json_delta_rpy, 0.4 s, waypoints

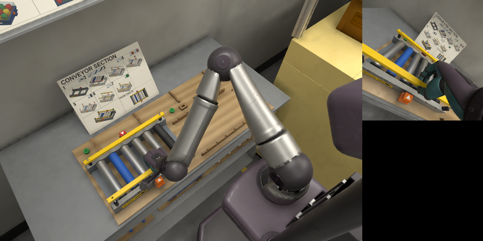R 413 255 163, 7 0 -100, 100 1 7, 13, tips 15 33 124, 23 60 125, 6 61 125, -10 43 56, -22 42 51. Base. Camera 8 420 1130, 44 -33 -83, -61 -79 -1

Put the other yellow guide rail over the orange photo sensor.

{"arm": {"position": {"x": -4.1, "y": -0.2, "z": -10.6}, "rotation": {"roll": -1.0, "pitch": 0.9, "yaw": 0.6}, "grip": 0.00, "thumb": {"thumb_x": 2.6, "thumb_y": 20.5, "thumb_z": -7.2}, "index": {"index_x": -1.8, "index_y": -11.6, "index_z": -4.0}, "middle": {"middle_x": -0.4, "middle_y": -9.8, "middle_z": -4.4}, "ring": {"ring_x": -0.3, "ring_y": -0.7, "ring_z": 0.2}, "little": {"little_x": 0.6, "little_y": -0.8, "little_z": -0.4}}, "base": {"forward": -0.2, "left": 0.2, "turn_left": 0.0}}
